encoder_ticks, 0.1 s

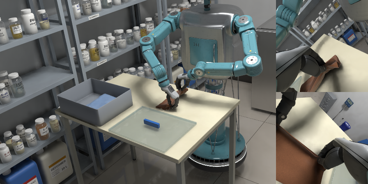R joints 82 11 -97 65 95 -56 -39, 512 -5 20, -1 -24 -97, 1 97 -24, 0, tips 16 44 121, 21 57 124, 4 55 123. L joints 66 34 -87 111 76 -37 -21, 361 -26 59, 0 -24 -97, 1 97 -24, 0, tips 14 -44 122, 18 -57 125, 4 -54 124. Torso joints 300. Base. Camera 1858 994 953, -66 -61 -44, -63 76 -12
2981,2169,939,2786,3133,1416,1601,0,16,44,121,21,57,124,4,55,123,2796,2437,1056,3316,2916,1630,1803,0,14,-44,122,18,-57,125,4,-54,124,300,0,0,2048

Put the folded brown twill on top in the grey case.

2975,2182,947,2793,3138,1425,1587,0,18,63,112,20,41,118,5,49,121,2796,2437,1056,3318,2915,1630,1806,0,19,-65,112,20,-39,117,5,-46,120,300,0,0,2048
